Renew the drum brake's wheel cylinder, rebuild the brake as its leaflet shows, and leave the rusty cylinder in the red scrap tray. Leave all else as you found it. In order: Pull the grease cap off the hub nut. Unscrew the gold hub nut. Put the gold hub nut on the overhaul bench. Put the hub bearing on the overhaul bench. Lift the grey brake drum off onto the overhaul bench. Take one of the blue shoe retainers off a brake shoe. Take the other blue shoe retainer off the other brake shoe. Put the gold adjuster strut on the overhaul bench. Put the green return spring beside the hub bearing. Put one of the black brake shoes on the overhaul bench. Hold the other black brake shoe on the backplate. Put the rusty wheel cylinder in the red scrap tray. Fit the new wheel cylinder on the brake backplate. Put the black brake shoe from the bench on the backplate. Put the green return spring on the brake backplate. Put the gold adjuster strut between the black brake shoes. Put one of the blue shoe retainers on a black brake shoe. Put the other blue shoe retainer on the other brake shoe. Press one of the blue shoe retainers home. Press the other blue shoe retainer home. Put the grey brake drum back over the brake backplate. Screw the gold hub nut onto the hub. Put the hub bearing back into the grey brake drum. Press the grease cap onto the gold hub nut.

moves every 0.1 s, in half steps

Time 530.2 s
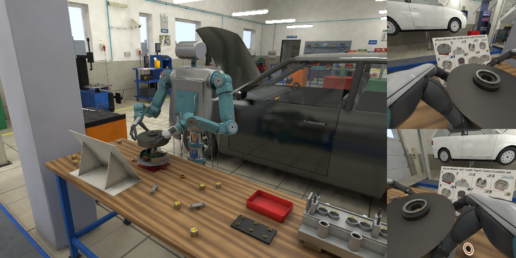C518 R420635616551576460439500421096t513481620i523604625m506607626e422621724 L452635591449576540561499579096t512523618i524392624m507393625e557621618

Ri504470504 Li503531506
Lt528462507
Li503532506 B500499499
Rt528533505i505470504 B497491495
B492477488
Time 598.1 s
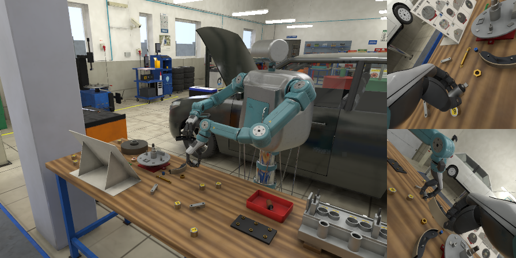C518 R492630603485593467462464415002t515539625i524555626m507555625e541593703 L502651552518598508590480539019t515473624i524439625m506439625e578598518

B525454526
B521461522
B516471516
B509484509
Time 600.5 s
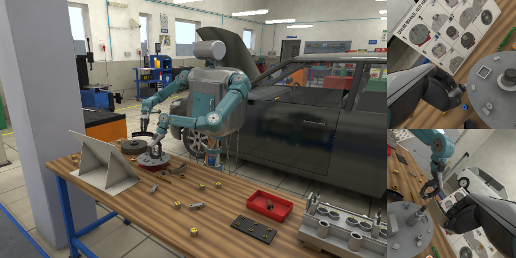C518 R420630623497593464492464407002t515539625i524555626m507555625e434593734 L446651579515598513572480566019t515473624i524439625m506439625e529598571

B502490505
B501492504
B501480510
B502464517
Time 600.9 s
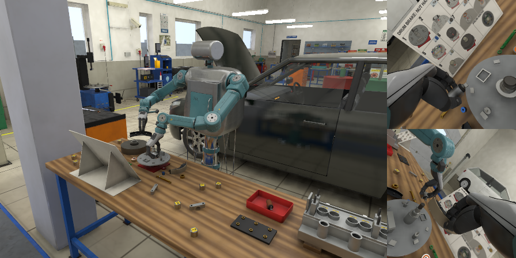C518 R418630624497593464494464407002t515539625i524555626m507555625e428593736 L444651579514598514571480568019t515473624i524439625m506439625e526598575

B504452522
B505446525
B505445526
B504450524
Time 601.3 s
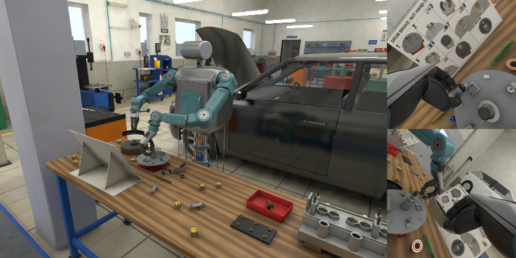C518 R403630631500593464501464407002t515539625i524555626m507555625e405593742 L432651589513598515565480573019t515473624i524439625m506439625e515598590

B503459520
B502472514
B501487506
hold
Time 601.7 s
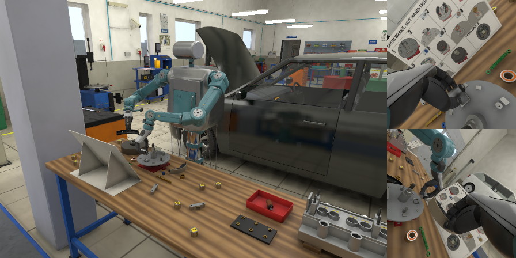C518 R394630634502593464505464407002t515539625i524555626m507555625e392593745 L425651593513598515562480576019t515473624i524439625m506439625e508598598

hold
hold
hold
hold
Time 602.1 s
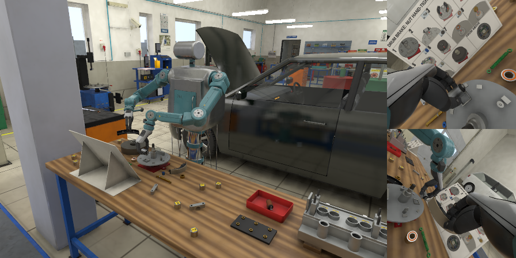C518 R395630634502593464505464407002t515539625i524555626m507555625e392593745 L426651593513598515562480576019t515473624i524439625m506439625e509598598

hold
L504508500
L506518500502498500500
L506524500502498502500
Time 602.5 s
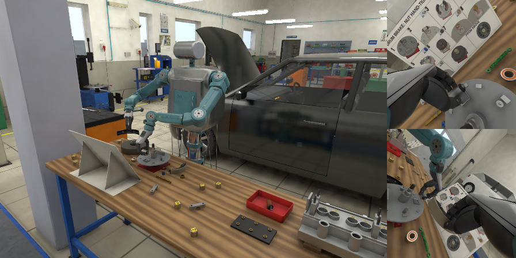C518 R394630634502593464505464407002t515539625i524555626m507555625e392593745 L427653593513598516562480576019t515473624i524439625m506439625e509599598

L508524500502498502500
L508520500
L504516500500498500500
L502514500t500481495i498508498m500511495
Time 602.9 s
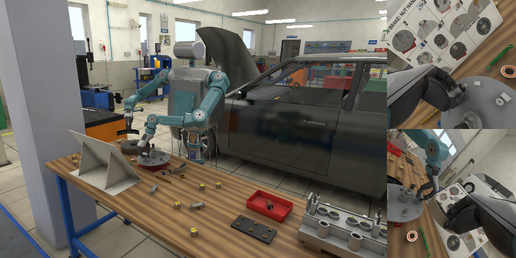C518 R395630634502593464505464407002t515539625i524555626m507555625e392593745 L428658593512598517561480577019t515473624i524439625m506439625e511601599

L500514502
L500514502
L500512500
L500510500
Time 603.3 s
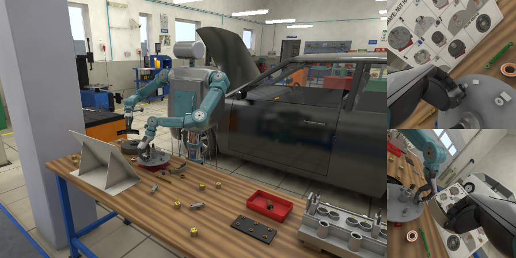C518 R394630634502593464505464407002t515539625i524555626m507555625e392593745 L428661593512598517561479577019t515473624i523439625m507439625e511602600

Rt502518493 L500508500
L500508502
L500508502
L500508502
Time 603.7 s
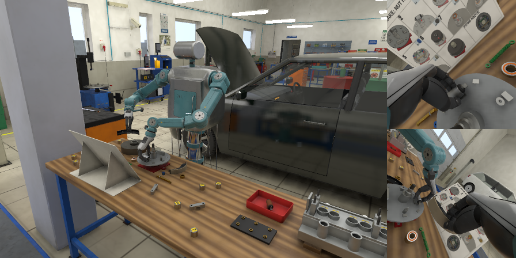C518 R395630634502593464505464407002t515539625i524555626m507555625e392593745 L428662593512598517561480577019t513473624i523440625m507439625e511602600

hold
hold
hold
L500502502t504481494i499505498
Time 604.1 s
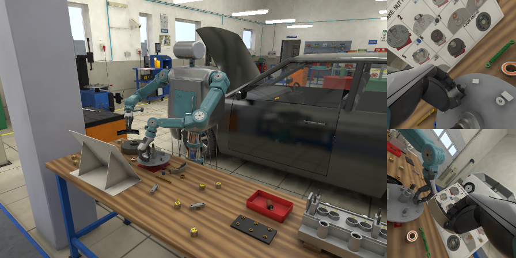C518 R395630634502593464505464407002t515539625i524555626m507555625e392593745 L428662593512598517561480577019t513473624i523440625m507439625e511602600

L500500502
L502500500
hold
L502502498
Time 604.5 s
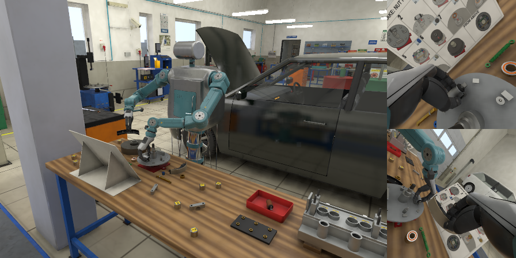C518 R395630634502593464505464407002t515539625i524555626m507555625e392593745 L428662593512598517561480577019t514473624i523439625m507439625e511603600

hold
L500502500498498498500
L498502500496498496500
L498502502494500494500
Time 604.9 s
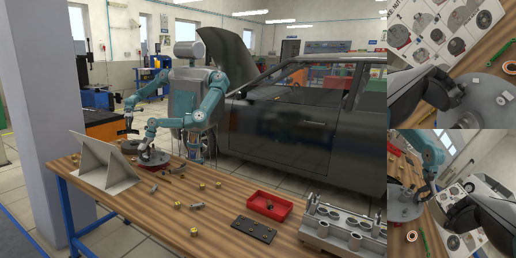C518 R395630634502593464505464407002t515539625i524555626m507555625e392593745 L428663593513598515560480577019t515473624i523439625m507439625e510602601

L498502502
hold
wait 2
Lt501490498i500503499m499506498
L500500500t500501500i500501500m500501500
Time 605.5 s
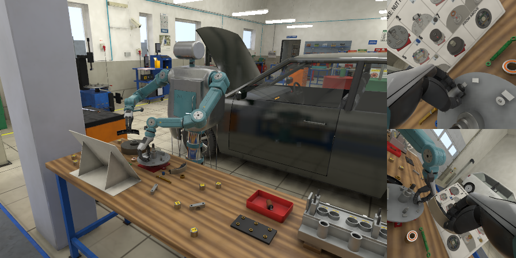C518 R395630634502593464505464407002t515539625i524555626m507555625e392593745 L428663593515598514560480577019t515473624i523439625m507439625e509602601

Li500499500m500499500
Lt500501500i500498500m500498500
Lt500501500i500497500m500497500
R502498500500498500500 L500496500t500502500i500496501m500497500
